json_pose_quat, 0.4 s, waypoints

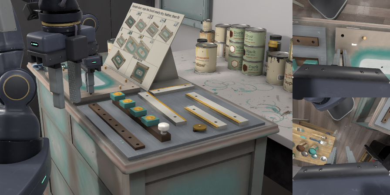R 353 -184 237, 0 0 -100, 50 86 0, 26. L 211 423 41, 0 0 -100, -58 81 0, 6. Base. Camera 587 -814 480, -14 93 -35, 99 14 -1
{"right": {"position": [0.353, -0.184, 0.237], "rotation": [0.002, -0.260, -0.965, 0.002], "gripper": 0.026}, "left": {"position": [0.211, 0.423, 0.041], "rotation": [0.001, -0.305, 0.952, 0.000], "gripper": 0.006}, "base": [0.000, 0.000, 0.000]}

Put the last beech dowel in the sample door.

{"right": {"rotation": [0.003, -0.260, -0.965, 0.002]}, "left": {"position": [0.211, 0.422, 0.037], "gripper": 0.021}}
